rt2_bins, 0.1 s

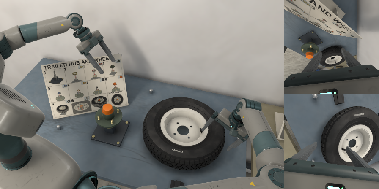R 662 -394 138, 3 26 -96, 14 95 26, 128. L 699 216 288, 7 -55 -83, 99 -6 12, 85. Base. Camera -67 -404 1086, 61 33 -72, 49 -87 1

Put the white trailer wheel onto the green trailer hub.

0 128 128 128 128 128 128 1 129 110 123 134 118 107 68 128 128 128
